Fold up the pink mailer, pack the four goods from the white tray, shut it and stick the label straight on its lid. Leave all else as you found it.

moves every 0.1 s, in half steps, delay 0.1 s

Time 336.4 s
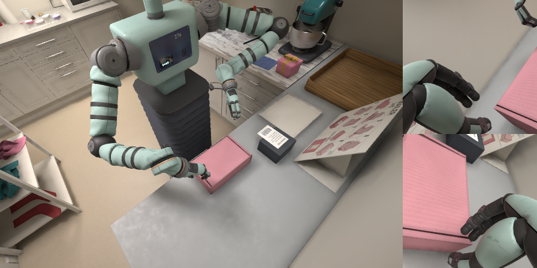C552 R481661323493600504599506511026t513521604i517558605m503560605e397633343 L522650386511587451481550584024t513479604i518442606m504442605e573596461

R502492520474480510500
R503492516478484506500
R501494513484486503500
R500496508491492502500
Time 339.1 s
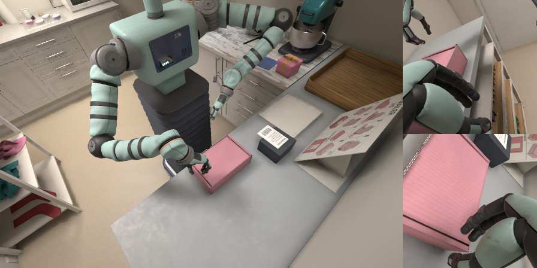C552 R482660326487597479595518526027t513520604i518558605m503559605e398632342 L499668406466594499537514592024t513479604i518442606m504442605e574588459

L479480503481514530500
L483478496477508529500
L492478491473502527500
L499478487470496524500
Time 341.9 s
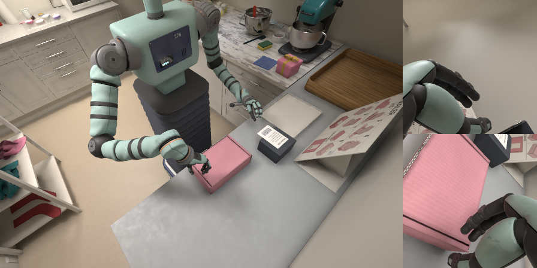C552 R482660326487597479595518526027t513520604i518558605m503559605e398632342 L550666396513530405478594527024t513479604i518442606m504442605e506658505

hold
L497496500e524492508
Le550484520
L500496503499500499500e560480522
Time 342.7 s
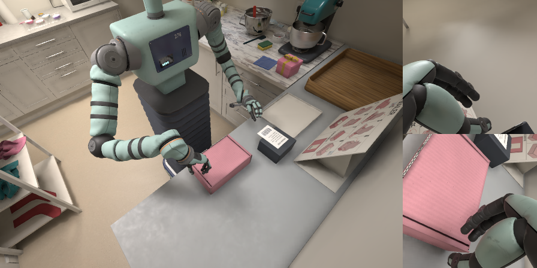C552 R482660326487597479595518526027t513520604i518558605m503559605e398632342 L550666396513529405479594526024t513479604i518442606m504442605e522652509

Le578462497
Le580456487
Le580452479
Le580448469
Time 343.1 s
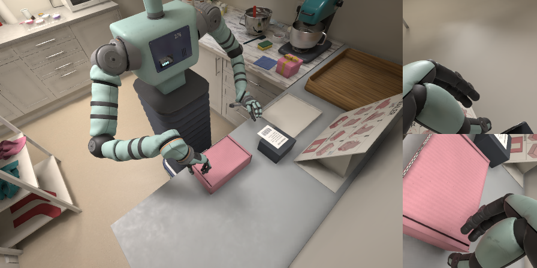C552 R482660326487597479595518526027t513520604i518558605m503559605e398632342 L550666396513529405478594526024t513479604i518442606m504442605e539644509

Le576448459
Le554460465
L499498501
hold
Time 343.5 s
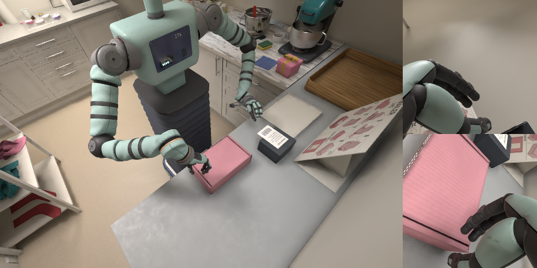C552 R482660326487597479595518526027t513520604i518558605m503559605e398632342 L550666396514529405478594526024t513479604i518442606m504442605e554633501

hold
L507510483
L518526463
L524528452
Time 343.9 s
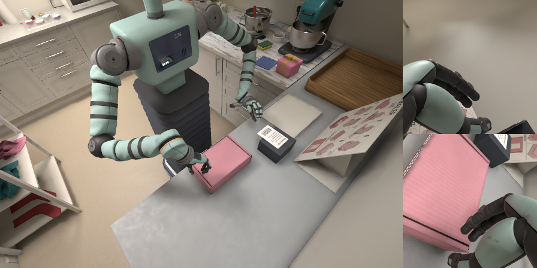C552 R482659327487597479595518526027t513520604i518558605m503559605e398632342 L551667395514529405479594526024t513479604i518442606m504442605e554634499

L525524450501500501500
L520512463
L513502478
L505498490
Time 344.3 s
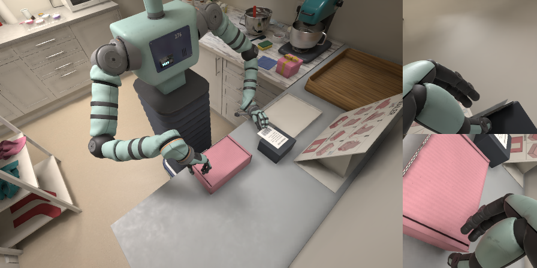C552 R482660326487597479595518526027t513520604i518558605m503559605e398632342 L557673384513529405478594526024t513479604i518442606m504442605e554638489

hold
hold
Lt500497500i500504500m499502500
Lt500495500i500506500m499504500
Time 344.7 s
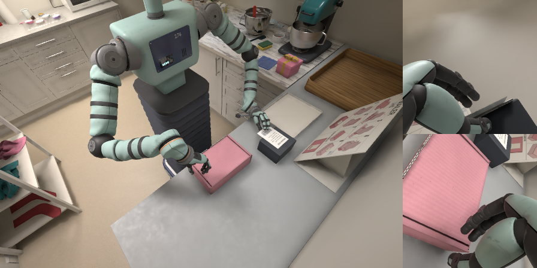C552 R482659326487597479595518526027t513520604i518558605m503559605e398632342 L557673383513530405478594526024t513479604i518442606m504442605e554638488

Lt500495500i500506500m500504500
Lt500496500i500507499m500505500
Lt500496500i500507499m500505500
Lt500496500i500506500m500505500
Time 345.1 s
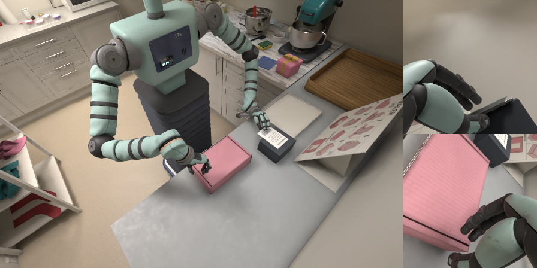C552 R482660326487597479595518526027t513520604i518558605m503559605e398632342 L557673383513530405478594527014t513474604i518449606m503446605e554638488

Lt500496500i500504500m500505500
Lt500496500i500505500m500505500
Lt500495500m500505500
Lt500495500m500505500
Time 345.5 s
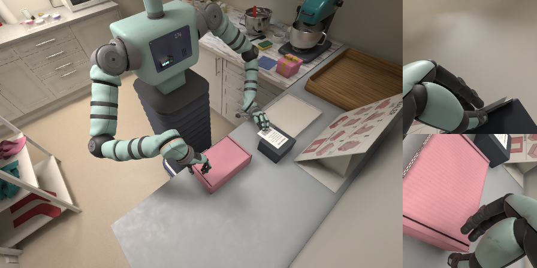C552 R482659326487597479595518526027t513520604i518558605m503559605e398632342 L557673383513530405478594527003t513469605i518456605m503453605e554638488

Lt500495500i500501500m500501500
Lt500495498i499504499m500502499
Lt501490496i499508497m501504498
Lt501485493i499512495m501506497
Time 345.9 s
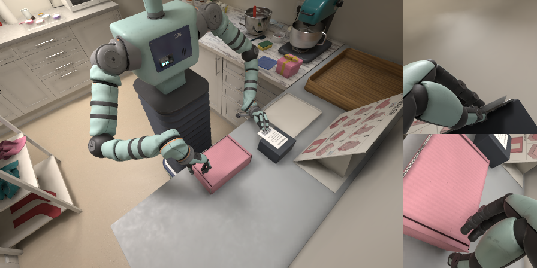C552 R482659326487597479595518526027t513520604i518558605m503559605e398632342 L557673383513530405478594526000t513467605i518457606m503454606e554638488

Lt502484493
Lt502483493i498511495m500506497
L499490501505500503500
L497480503508500506500m500506497
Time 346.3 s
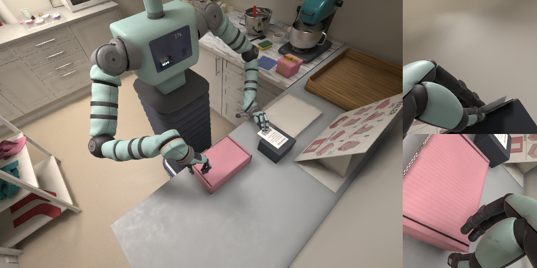C552 R482660326487597479595518526027t513520604i518558605m503559605e398632342 L557673383513530406478594527000t513466604i517459605m504455605e554638488

L496466504510500508500e520474519
L493450507511500509500i502511495m500504498e523468525
L487438506e518468526
L483432505
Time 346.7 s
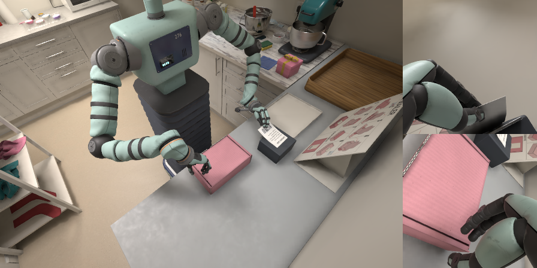C552 R482660326487597479595518526027t513520604i518558605m503559605e398632342 L556665383511538408472590534000t512466604i515458605m504457604e557633492

L484440503t502487495i501510496m500503499
L489454502t502489496i501509496m500502499
L494474500
Li500508497
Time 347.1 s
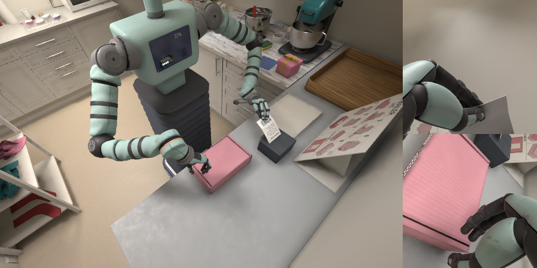C552 R482659326487597479595518526027t513520604i518558605m503559605e398632342 L554654384511538408472590534000t513466604i517458605m503456605e560628496

hold
hold
L475498490
L448498475497500500500
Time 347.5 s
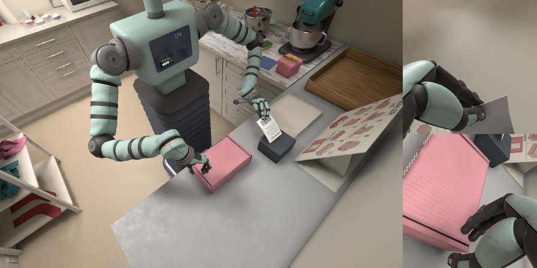C552 R482659326487597479595518526027t513520604i518558605m503559605e398632342 L553653383511538408472590534000t513466604i518458605m503456605e560628496

L426498462494500500500
R499498501 L412500456494500500500
L405502454496502498500e456554448
L405502454496502498500i499509496e453550445
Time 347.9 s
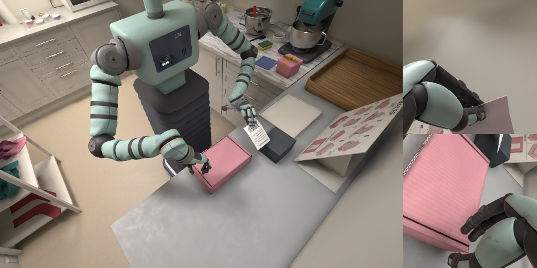C552 R482660326487597479595518526027t513520604i518558605m503559605e398632342 L536654374511535407472591531000t513466604i518458605m503456605e553639489

L405500454495500497500t501487495i498510495m500504498e445550445
L405500454496500498500t502485494i498511495
L405500454494502500500
L406500455494502500500i500512495m501504498
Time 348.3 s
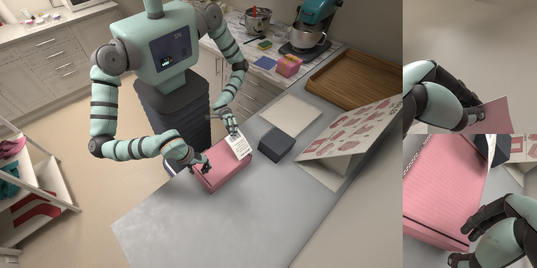C552 R482660326487597479595518526027t513520604i518558605m503559605e398632342 L515654363512531406474593527000t513466604i517458605m503456605e540650477

L409504455496500498500
L416510460496500498500e438516443
L445526474495502497500
R500496503 L474542489495502497500
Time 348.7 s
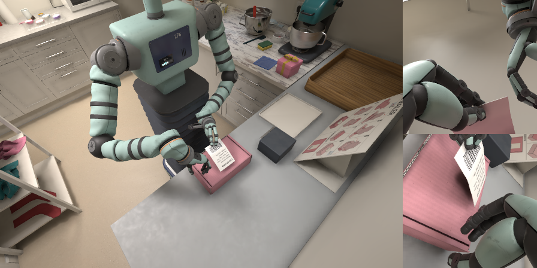C552 R482660326487597479595518526027t513520604i518558605m503559605e398632342 L496657353512527404475594523000t513466604i519459605m504456605e525656464

L490540498t501487495i497509496
L500530503499500499500t501489496i497507497m500503499
L501516504i498508497
hold
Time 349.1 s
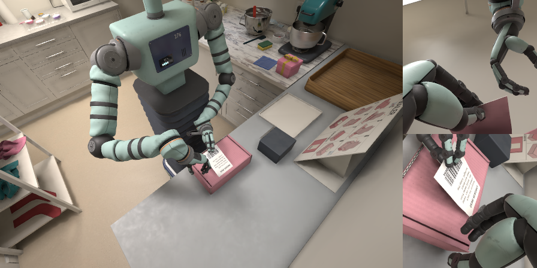C552 R482659326487597479595518526027t513520604i518558605m503559605e398632342 L494665352512524404477595521000t513466604i517458605m503456605e521656460

Li500509496
hold
hold
hold
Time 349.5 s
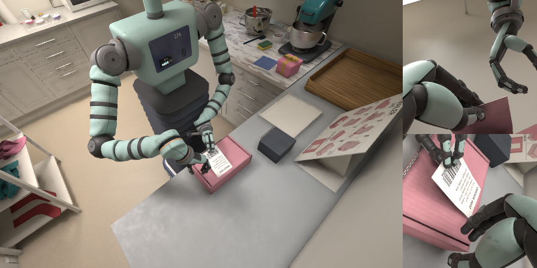C552 R482659326487597479595518526027t513520604i518558605m503559605e398632342 L494665352512524404477595521000t513466604i518458605m503456605e521656460

L501498504
hold
L503496503
hold
hold
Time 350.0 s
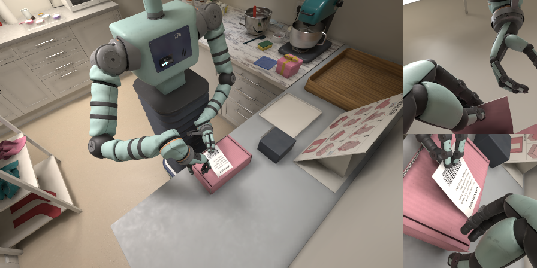C552 R482659326487597479595518526027t513520604i518558605m503559605e398632342 L494665352512524404477595521000t513466604i518458605m503456605e521656460

L500498503
R510500505e512508505 L498498504499498501500
R526506511 L497498505496494504500
R544514517 L495498507495492507500
R558520520 L495496507495492507500
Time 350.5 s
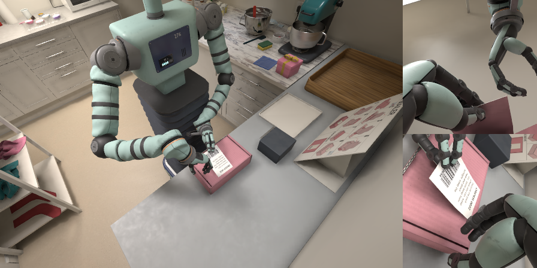C552 R484660327487597480595518526027t513520604i518558605m503559605e401633343 L494665353514523404475595519000t513466604i518458605m503456605e519656460

R560518522 L497498505497494505500
R550514520 L498498504497496503500
R532510514
R512502508 L500496503
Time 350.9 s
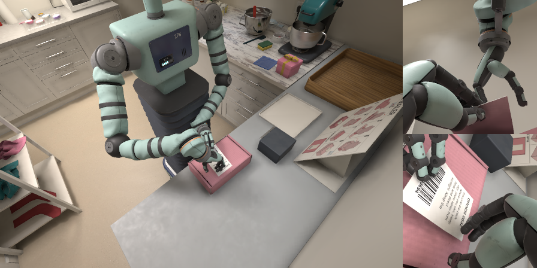C552 R496665331487597480595518526027t513520604i518558605m503559605e412635344 L493666353517521404470594516000t513466604i518458605m503456605e516657460

hold
hold
hold
R516508515
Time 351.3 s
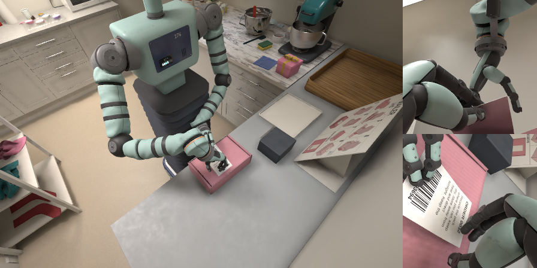C552 R498666332487597479595518526027t513520604i518558605m503559605e413636345 L493665353518521404470594515000t513466604i518458605m503456605e515657460

R530520527
R523524520e520518519
R509522510 Lt502492498i499506498
R501512504 Lt501497499i500502499m500501499
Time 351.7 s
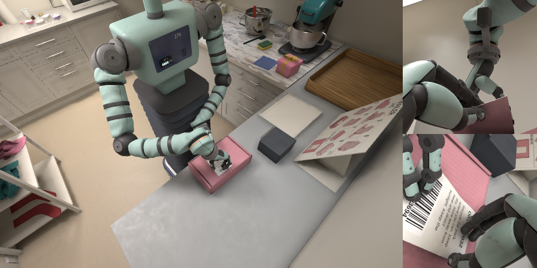C552 R502670335487597479595518526027t513520604i518558605m503559605e417638347 L493665353518521404470594515000t513466604i518458605m503456605e516657460

Lt500501500i500500499m500499500
Ri500503501 Lt500501500i500498500m500498500
Lt500501499i500497500m500497500
Ri501503501 Lt500501499i501493501m500497500
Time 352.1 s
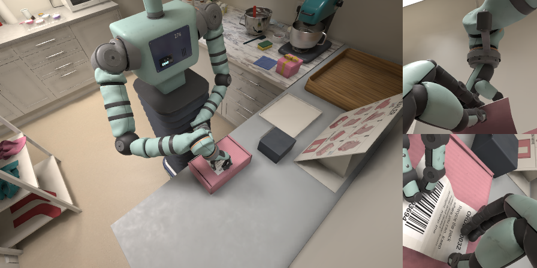C552 R503671335488597479595517526026t513520604i517557605m503559605e417639348 L493665353518521404470594515000t513468605i518459605m503455605e516657460

Ri501504501 Lt500505500i501489501m500494500
Lt500510500i500483500m500491500
Lt500511500i500487500
Ri501505501 Lt500510500i499494499
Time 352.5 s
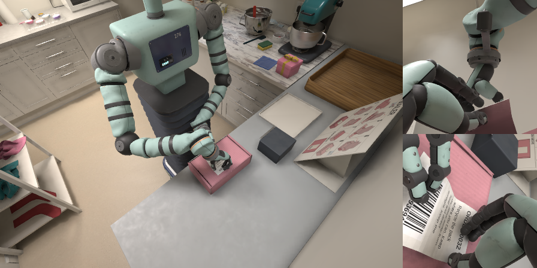C552 R503671335488597480595517526026t513520604i518557605m503559605e417639348 L493665353518521404470594515011t512473604i518450606m503449605e516657460

Ri501505502
Ri501506502 Lt501504500
L497498503i500501500
Ri501507501 L491496514t502500500
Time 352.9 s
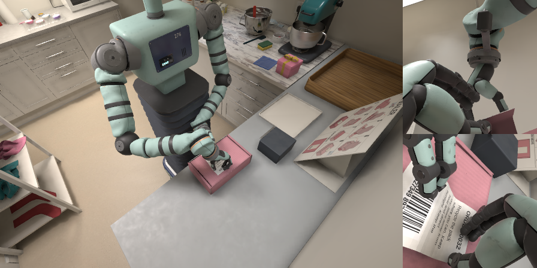C552 R503671335488597479595517526026t513520604i518557605m503559605e417639348 L493665354518521404470594515025t512482604i517444605m503445605e516657460

L482494525t502499500
L480494526t501496500
Ri501508501 L486494518500500500500t500495500
L500498503505502503500
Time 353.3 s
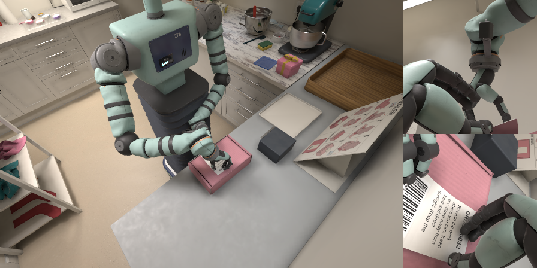C552 R503671335488597480595517526026t513520604i518557605m503559605e417639348 L490665357518521404470594515024t513481604i518445605m503445605e514659463

L512500489512506505500t499497500
L522500477519508507500e530492495
L528500472526508508500e536490492
Ri501508501 L530500468529510509500e533488492
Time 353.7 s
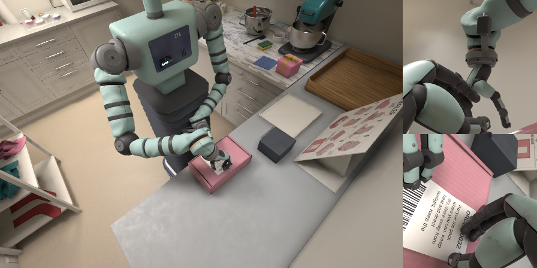C552 R503671335488597479595517526026t513520604i518558605m503559605e417639348 L492666355513531406468591525020t513477604i518445605m503445605e517658464

Ri500508502 L530502468528510510500
Ri500509502 L529502466526508514500
L527508467525504515500
L518514478518502511500
